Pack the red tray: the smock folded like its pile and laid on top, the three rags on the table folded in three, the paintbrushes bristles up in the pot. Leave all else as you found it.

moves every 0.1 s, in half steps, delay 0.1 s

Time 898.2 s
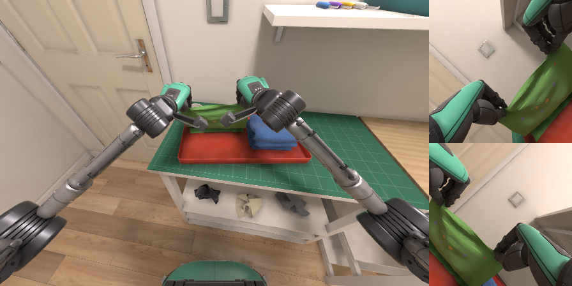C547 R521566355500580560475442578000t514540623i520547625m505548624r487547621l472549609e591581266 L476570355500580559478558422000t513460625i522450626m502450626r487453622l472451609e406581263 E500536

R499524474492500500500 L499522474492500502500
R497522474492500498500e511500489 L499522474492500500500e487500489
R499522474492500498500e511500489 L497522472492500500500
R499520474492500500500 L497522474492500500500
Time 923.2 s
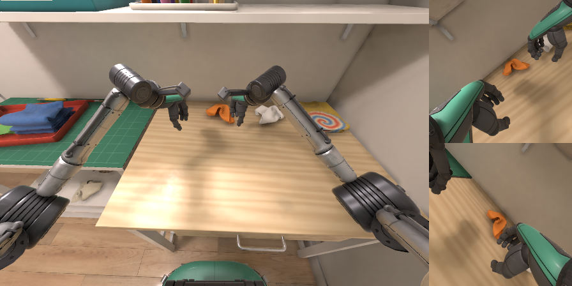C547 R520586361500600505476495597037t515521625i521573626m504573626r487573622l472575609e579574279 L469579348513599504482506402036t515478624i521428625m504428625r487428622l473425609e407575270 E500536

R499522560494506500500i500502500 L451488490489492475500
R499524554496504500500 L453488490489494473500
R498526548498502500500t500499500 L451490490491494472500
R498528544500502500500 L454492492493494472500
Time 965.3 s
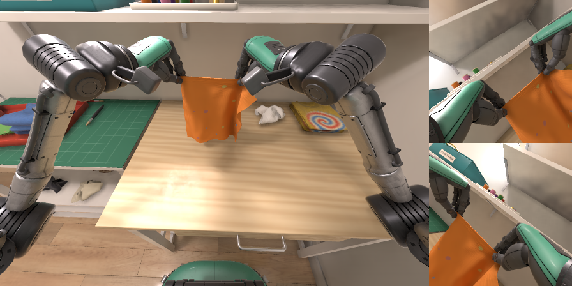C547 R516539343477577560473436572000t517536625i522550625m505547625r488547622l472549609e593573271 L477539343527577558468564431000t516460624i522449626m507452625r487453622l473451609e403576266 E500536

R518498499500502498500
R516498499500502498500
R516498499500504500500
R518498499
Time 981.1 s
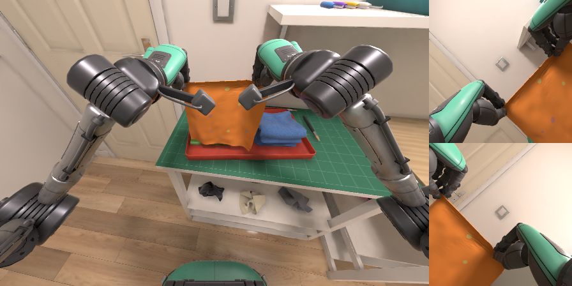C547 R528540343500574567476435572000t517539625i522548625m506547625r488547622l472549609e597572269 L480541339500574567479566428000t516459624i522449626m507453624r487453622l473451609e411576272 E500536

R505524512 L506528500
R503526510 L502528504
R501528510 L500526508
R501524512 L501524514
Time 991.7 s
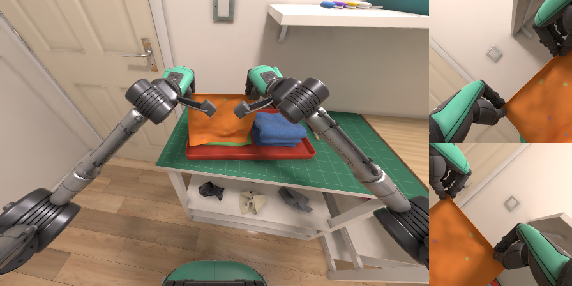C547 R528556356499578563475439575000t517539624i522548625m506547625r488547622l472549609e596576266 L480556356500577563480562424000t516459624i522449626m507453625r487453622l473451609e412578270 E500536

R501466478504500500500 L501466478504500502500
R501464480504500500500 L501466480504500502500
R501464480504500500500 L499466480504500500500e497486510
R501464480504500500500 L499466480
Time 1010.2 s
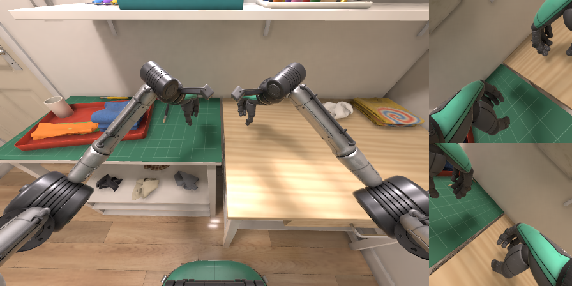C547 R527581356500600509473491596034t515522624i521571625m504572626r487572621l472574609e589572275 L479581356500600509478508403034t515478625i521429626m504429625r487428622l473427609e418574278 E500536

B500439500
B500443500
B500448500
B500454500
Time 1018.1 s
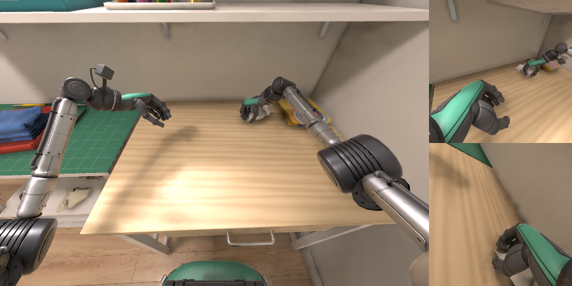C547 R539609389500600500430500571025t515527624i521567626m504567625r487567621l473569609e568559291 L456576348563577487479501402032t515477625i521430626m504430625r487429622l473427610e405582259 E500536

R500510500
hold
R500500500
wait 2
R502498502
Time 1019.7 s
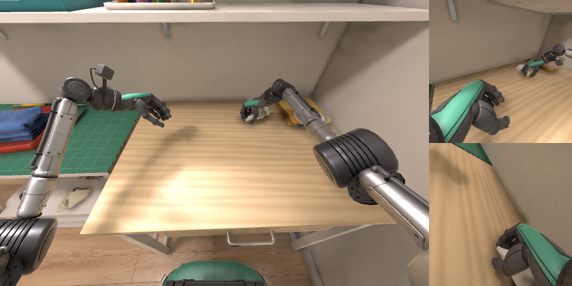C547 R540611390500600500429500571022t515528624i521565626m504565625r487565621l473568609e566556292 L456576348563577487479501402032t515477625i521430626m504430625r487429622l473427610e405583259 E500536

Rt500504500i500494500m500495500r500495500l500495500
Ri500494500m500495500r500495500l500495500
Rt500503500i500494499m500495500r500495500l500495500
Rt500503500i500493499m500495500r500495500l500495500
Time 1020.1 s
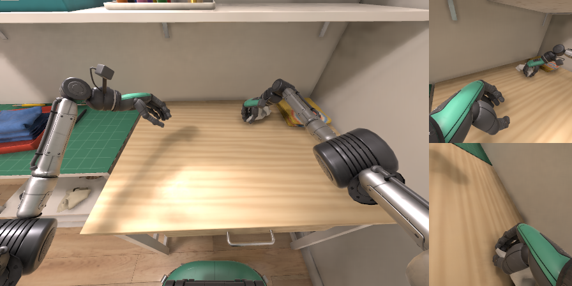C547 R540611390500600500429500571010t515533624i521557626m504559625r487559622l472561609e566556292 L456576348563577487479501402032t515477625i521430626m504430625r487429622l473427610e405583259 E500536

Rt500504500i500494500m500495500r500495500l500495500
Rt500504500m500495500r500495500l500494500
Rt500504500i500495499m500495500r500495500l500494500
Rt500504500i500495498m500495500r500495500l500494500
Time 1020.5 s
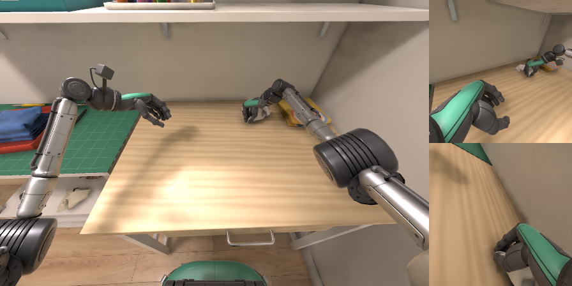C547 R540611390500600500429500571001t515536624i521552626m504553625r487554622l472555609e566556292 L456576348563577487479501402032t515477625i521430626m504430625r487429622l473427610e405583259 E500536

Rt500505500m500495500r500495500
Rt500506500
Ri500498499m500498499
Rt501516494i499493497m500495497
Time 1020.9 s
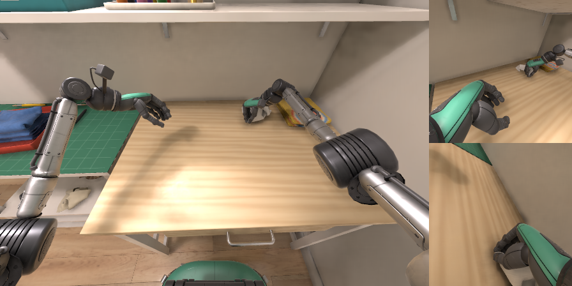C547 R540611390500600500430500571000t515537626i521550625m504549626r487548622l472549609e566556292 L456576348563577487479501402032t515477625i521430626m504430625r487429622l473427610e405583259 E500536

Rt502527488i498486494m501491495
Rt504534483i498482492m501489494
hold
hold
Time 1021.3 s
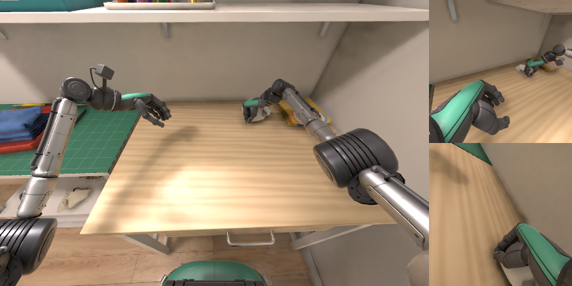C547 R540611390500600500429500571000t515540625i520549625m503549626r487547622l472549609e566556292 L456576348563577487479501402032t515477625i521430626m504430625r487429622l473427610e405583259 E500536

hold
Ri499482492
R500494500
R498482494502502502500m502489495
R493472488506506506500m502490495
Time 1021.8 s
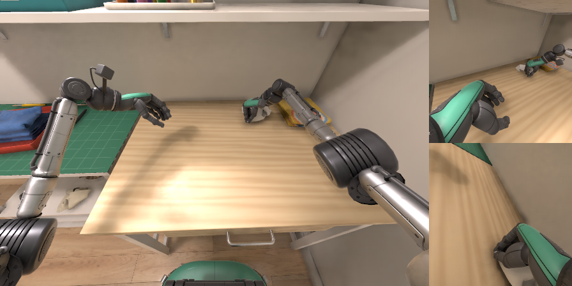C547 R540610390500600501430499571000t516540625i522549625m503548626r487547622l472549609e567557291 L456576348563577487479501402032t515477625i521430626m504430625r487429622l473427610e405582259 E500536

R491468484508508506500t503533484i497482491
R491466486508506508500
R491466486506506508500
R493468486506508506500e531516480
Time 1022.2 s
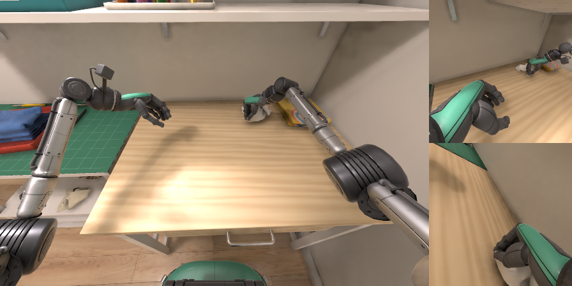C547 R538604388496600506433493574000t517541625i522550626m502547626r487547622l472549609e573564288 L456576348563577487479501402032t515477625i521430626m504430625r487429622l473427610e405583260 E500536

R491468484506508506500
R491472486506506506500
R496482492504502504500
hold
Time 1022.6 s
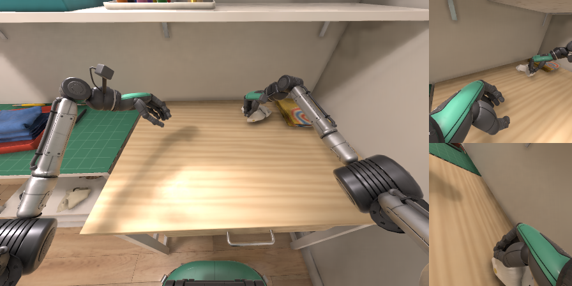C547 R537598385492599510437487577000t517541625i522550626m502547626r487547622l472549609e579567284 L456576348563577487479501402032t515477625i521430626m504430625r487429622l473427610e405582260 E500536

hold
hold
hold
hold
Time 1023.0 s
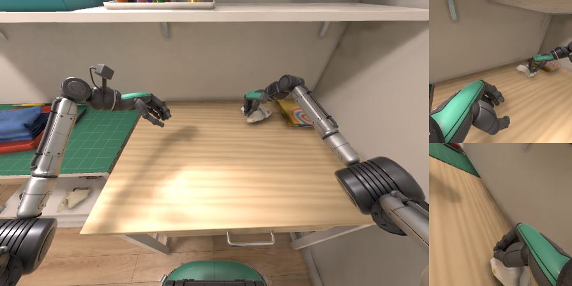C547 R537597385492599511437486577000t517541625i522550626m502547626r487547622l472549609e579567283 L456576348563577487479501402032t515477625i521430626m504430625r487429622l473427610e405582259 E500536

R485480485510504501500
R472460467518508501500
R466452458522508501500
R466452458522508503500
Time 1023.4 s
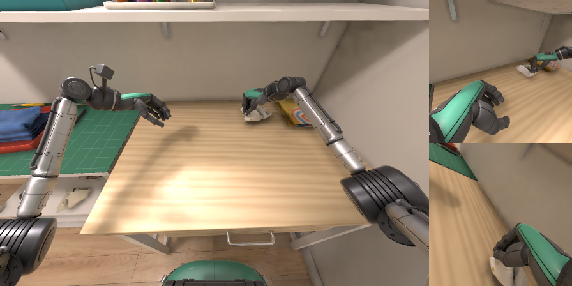C547 R532590380491597522441477577000t517542625i522551626m502547626r487547622l472549609e584572278 L456576348563577487479501402032t515477625i521430626m504430625r487429622l473427610e405582259 E500536

R464454458522508503500
R464454460522508503500
R464452462522508503500
R466452462522510503500
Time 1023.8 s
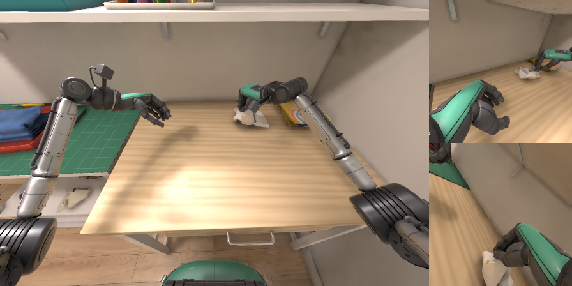C547 R526582373490593536446465576000t517542625i522551626m502547626r487547622l472549609e588576273 L456576348563577487479501402032t515477625i521430626m504430625r487429622l473427610e405582259 E500536

R468450464518508505500
R470450465512508507500
R470448467509508512500
R470448467507506514500
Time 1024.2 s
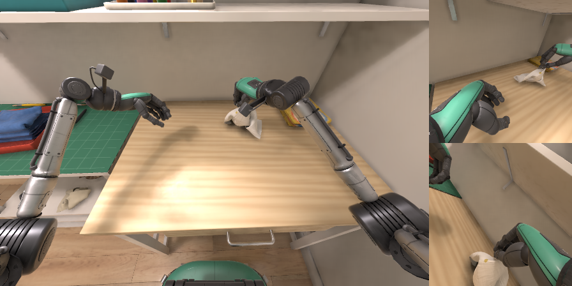C547 R520571365489587548453453575000t517542625i522551626m502548626r487547622l472549609e588580270 L456576348563577487479501402032t515477625i521430626m504430625r487429622l473427610e405582260 E500536

R470448467507506514500
R470448467507508512500
R470446469507508512500
R470446469509506514500
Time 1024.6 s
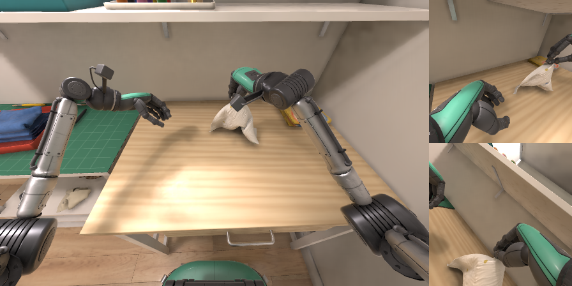C547 R513558358483583553463445575000t517542625i522551626m502548626r487547622l472549609e583582270 L456576348563577487479501402032t515477625i521430626m504430625r487429622l473427610e405582260 E500536

R472446469509506514500
R473446471507508512500
R473442475508508508500
R473440477510508505500
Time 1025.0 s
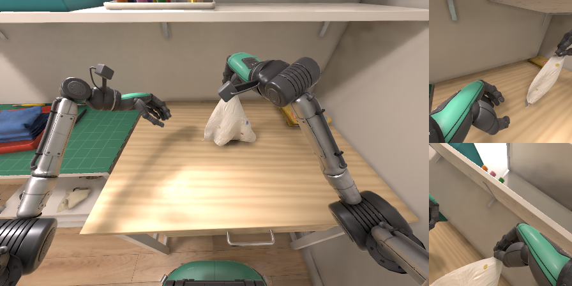C547 R508546352479578559473438573000t516542625i522551626m502548626r487547622l472549609e577582273 L456576348563577487479501402032t515477625i521430626m504430625r487429622l473427610e405582260 E500536

R475440479510510503500
R475438481510510503500
R475438483512510501500
R477444483510508501500
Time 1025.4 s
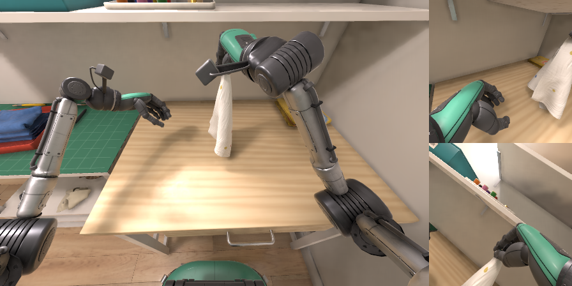C547 R504535349480573565479432570000t516542624i522551626m502548626r487547622l472549609e572580277 L456576348563577487479501402032t515477625i521430626m504430625r487429622l473427610e405582260 E500536

R485464489506504502500
hold
hold
hold
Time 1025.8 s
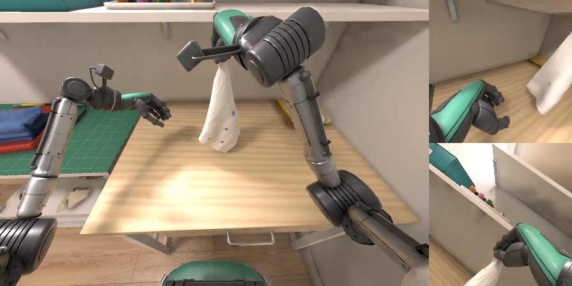C547 R501528347482571568481429568000t516542624i522551626m502548626r487547622l472549609e567577281 L456576348563577487479501402032t515477625i521430626m504430625r487429622l473427610e405582260 E500536

hold
hold
hold
hold
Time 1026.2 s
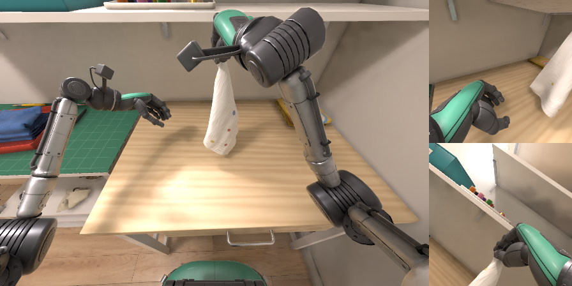C547 R501528347481571568481429568000t516542624i522551626m502548626r487547622l472549609e567577281 L456576348563577487479501402032t515477625i521430626m504430625r487429622l473427610e405582259 E500536

hold
hold
hold
hold
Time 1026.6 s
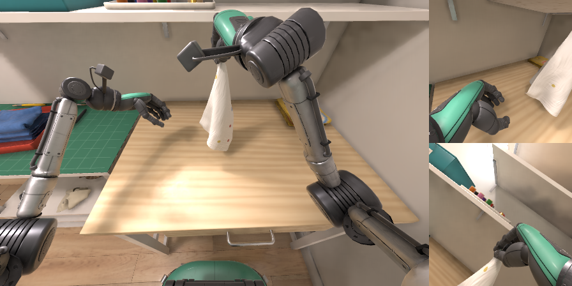C547 R501529347481571568481429568000t516542624i522551626m502548626r487547622l472549609e567577281 L456576348563577487479501402032t515477625i521430626m504430625r487429622l473427610e405582260 E500536

hold
hold
hold
hold
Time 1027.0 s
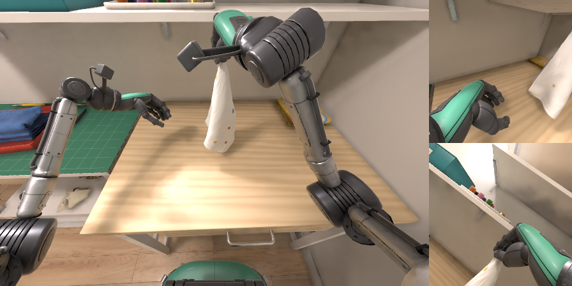C547 R501529347481571568481429568000t516542624i522551626m502548626r487547622l472549609e567577281 L456576348563577487479501402032t515477625i521430626m504430625r487429622l473427610e405582260 E500536

hold
hold
hold
hold
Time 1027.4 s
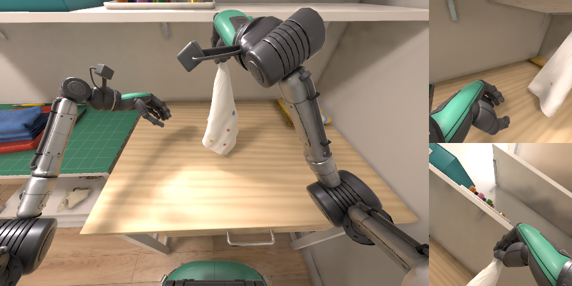C547 R501529347481571568481429568000t516542624i522551626m502548626r487547622l472549609e567577281 L456576348563577487479501402032t515477625i521430626m504430625r487429622l473427610e405582260 E500536

hold
hold
hold
hold
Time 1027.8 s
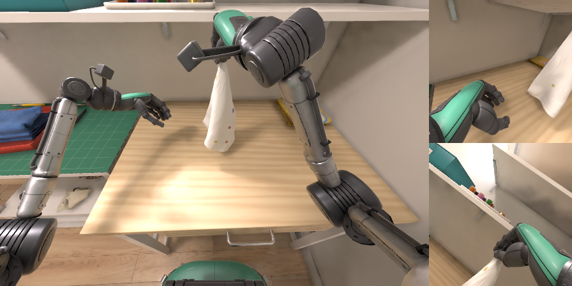C547 R501529347481571568481429568000t516542624i522551626m502548626r487547622l472549609e567577281 L456576348563577487479501402032t515477625i521430626m504430625r487429622l473427610e405582260 E500536

hold
hold
hold
hold
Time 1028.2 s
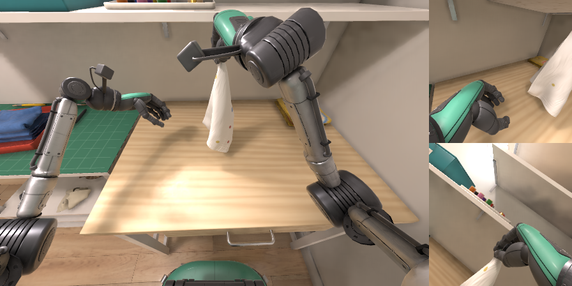C547 R501529347481571568481429568000t516542624i522551626m502548626r487547622l472549609e567577281 L456576348563577487479501402032t515477625i521430626m504430625r487429622l473427610e405582260 E500536

hold
hold
hold
hold
